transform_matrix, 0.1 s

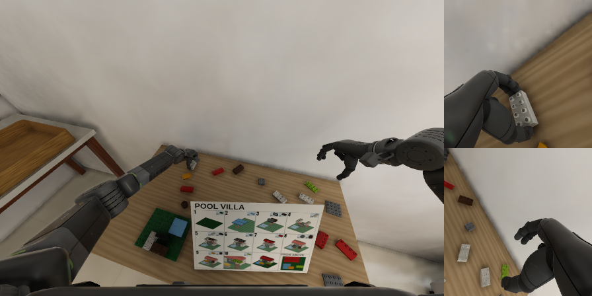R 371 -373 312, 0 0 -100, 97 26 0, 69, tips 15 5 124, 24 89 126, 6 89 125, -10 40 66, -22 39 59. L 604 175 18, 0 0 -100, -96 27 0, 58, tips 15 -10 124, 24 -83 126, 6 -83 125, -10 -40 59, -21 -40 53. Base. Head 0 47. Camera 72 -2 725, 68 0 -73, 0 -100 0
right matrix: -0.257 0.967 0.005 0.371 0.967 0.257 0.002 -0.373 0.001 0.005 -1.000 0.312; gripper: 0.069; thumb: 0.015 0.005 0.124; index: 0.024 0.089 0.126; middle: 0.006 0.089 0.125; ring: -0.010 0.040 0.066; little: -0.022 0.039 0.059
left matrix: -0.270 -0.963 0.002 0.604 -0.963 0.270 0.001 0.175 -0.001 -0.002 -1.000 0.018; gripper: 0.058; thumb: 0.015 -0.010 0.124; index: 0.024 -0.083 0.126; middle: 0.006 -0.083 0.125; ring: -0.010 -0.040 0.059; little: -0.021 -0.040 0.053
base: 0.000 0.000 0.000
head: 0.000 0.820

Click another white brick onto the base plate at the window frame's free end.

right index: 0.024 0.088 0.126
left matrix: -0.270 -0.963 0.003 0.605 -0.963 0.270 0.000 0.175 -0.001 -0.003 -1.000 0.037; gripper: 0.043; thumb: 0.016 -0.031 0.122; index: 0.023 -0.071 0.125; middle: 0.006 -0.073 0.124; ring: -0.010 -0.041 0.057; little: -0.021 -0.041 0.053
